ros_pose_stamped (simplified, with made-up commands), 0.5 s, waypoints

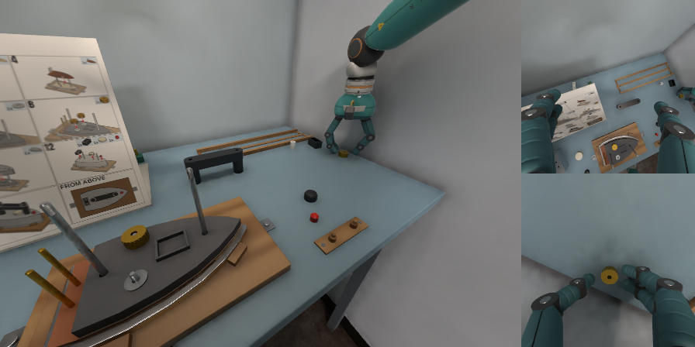R 617 -316 25, 1 -8 -100, 60 80 -5, 37, tips 0 -28 146, 12 27 147, -12 26 146. L 539 182 402, 50 -6 -86, -1 -100 6, 126, tips 0 75 145, 12 -74 147, -12 -74 147. Base. Head -8 32. Camera 197 -12 226, 84 -12 -53, -14 -99 0
right_pose: {position: {x: 0.6167, y: -0.3156, z: 0.0251}, orientation: {x: 0.317, y: 0.948, z: -0.035, w: 0.019}}
right_gripper: {position: 0.0367}
right_thumb: {thumb_x: 0.0000, thumb_y: -0.0276, thumb_z: 0.1456}
right_index: {index_x: 0.0115, index_y: 0.0266, index_z: 0.1469}
right_middle: {middle_x: -0.0115, middle_y: 0.0259, middle_z: 0.1464}
left_pose: {position: {x: 0.5388, y: 0.1824, z: 0.4023}, orientation: {x: 0.965, y: 0.002, z: 0.261, w: 0.030}}
left_gripper: {position: 0.1261}
left_thumb: {thumb_x: 0.0000, thumb_y: 0.0751, thumb_z: 0.1454}
left_index: {index_x: 0.0115, index_y: -0.0740, index_z: 0.1465}
left_middle: {middle_x: -0.0115, middle_y: -0.0741, middle_z: 0.1465}
base: {forward: 0.0000, left: 0.0000, turn_left: 0.000}
head: {pan: -0.140, tilt: 0.557}

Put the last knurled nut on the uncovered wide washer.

right_pose: {position: {x: 0.6175, y: -0.3158, z: 0.0184}, orientation: {x: 0.315, y: 0.948, z: -0.033, w: 0.018}}
right_gripper: {position: 0.0337}
right_thumb: {thumb_x: 0.0000, thumb_y: -0.0231, thumb_z: 0.1455}
right_index: {index_x: 0.0115, index_y: 0.0221, index_z: 0.1467}
right_middle: {middle_x: -0.0115, middle_y: 0.0220, middle_z: 0.1464}
left_pose: {position: {x: 0.5386, y: 0.1825, z: 0.4026}, orientation: {x: 0.965, y: 0.002, z: 0.261, w: 0.030}}
base: {forward: 0.0000, left: 0.0001, turn_left: 0.000}
head: {pan: -0.141, tilt: 0.556}
